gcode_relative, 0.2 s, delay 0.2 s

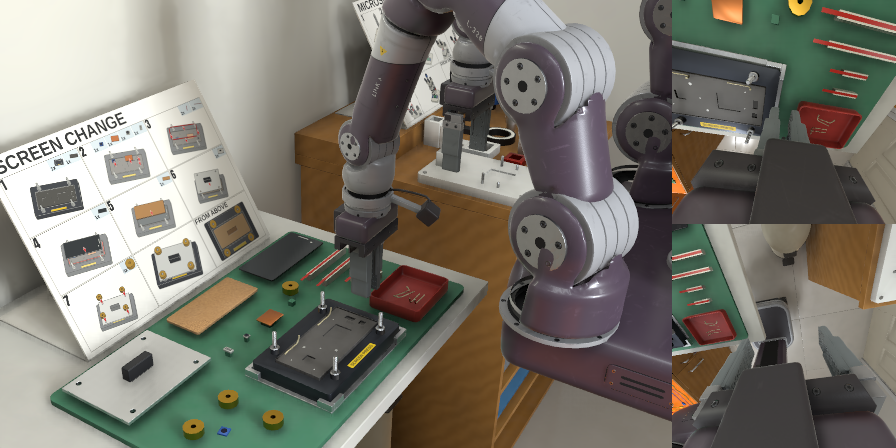R 346 -188 176, 0 0 -100, 0 -100 0, 94. L 362 97 68, 0 -1 -100, 1 -100 1, 16. Base. Camera -127 947 682, 47 -75 -47, -84 -54 1

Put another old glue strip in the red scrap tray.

T1 G91 G1 X0.2 Y0.3 Z0.0
T2 G91 G1 X5.1 Y13.5 Z-7.3
